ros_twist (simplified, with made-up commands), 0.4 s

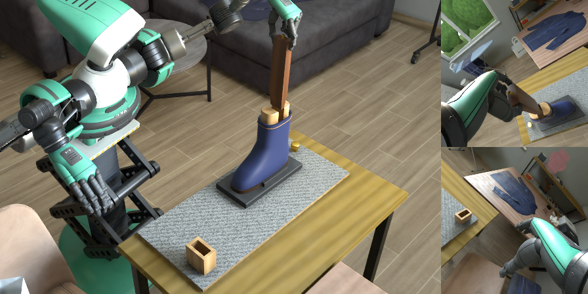R 443 -390 378, 0 0 -100, 100 0 0, 96, tips 15 -12 123, 21 106 124, 4 106 125, -13 107 122, -28 104 102. L 535 299 508, 1 -9 -100, -99 12 -2, 27, tips 14 -23 123, 16 -83 124, 6 -46 63, -10 -43 56, -22 -42 51. Camera 1219 -923 1239, -46 63 -63, 80 59 0

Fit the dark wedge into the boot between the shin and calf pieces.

right_twist: {linear: {x: 0.000, y: 0.000, z: 0.000}, angular: {x: 0.00, y: 0.00, z: 0.00}}
right_gripper: {position: 0.096}
right_thumb: {thumb_x: 0.000, thumb_y: 0.000, thumb_z: 0.000}
right_index: {index_x: 0.000, index_y: 0.000, index_z: 0.000}
right_middle: {middle_x: 0.000, middle_y: 0.000, middle_z: 0.000}
right_ring: {ring_x: 0.000, ring_y: 0.000, ring_z: 0.000}
right_little: {little_x: 0.000, little_y: 0.000, little_z: 0.000}
left_twist: {linear: {x: -0.014, y: -0.001, z: -0.011}, angular: {x: 0.04, y: 0.01, z: 0.00}}
left_gripper: {position: 0.011}
left_thumb: {thumb_x: 0.000, thumb_y: 0.000, thumb_z: 0.000}
left_index: {index_x: 0.000, index_y: 0.000, index_z: 0.000}
left_middle: {middle_x: 0.000, middle_y: 0.000, middle_z: 0.000}
left_ring: {ring_x: 0.000, ring_y: 0.000, ring_z: 0.000}
left_little: {little_x: 0.000, little_y: 0.000, little_z: 0.000}
